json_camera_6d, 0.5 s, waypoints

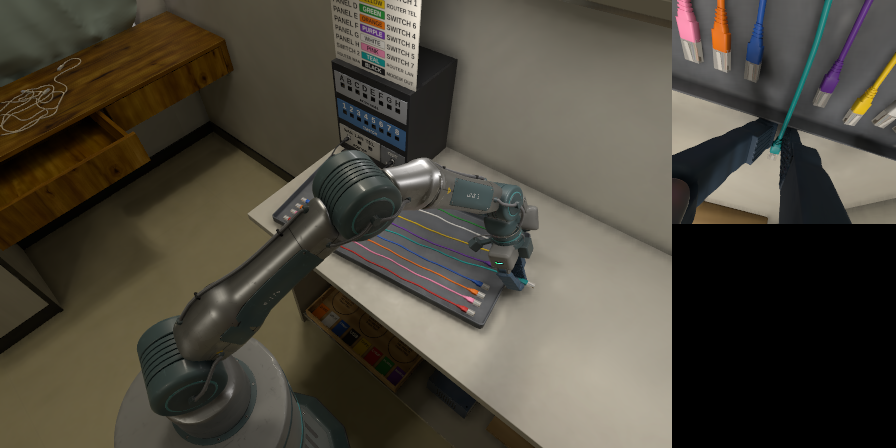R 429 133 1015, 41 72 56, 53 -68 50, 10. Base. Camera 1681, -9 -63 -77
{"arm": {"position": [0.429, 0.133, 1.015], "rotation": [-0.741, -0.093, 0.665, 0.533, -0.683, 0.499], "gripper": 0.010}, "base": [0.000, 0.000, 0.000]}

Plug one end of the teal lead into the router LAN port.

{"arm": {"position": [0.426, 0.117, 0.997], "rotation": [-0.741, -0.095, 0.665, 0.534, -0.683, 0.498], "gripper": 0.000}, "base": [0.000, 0.000, 0.000]}
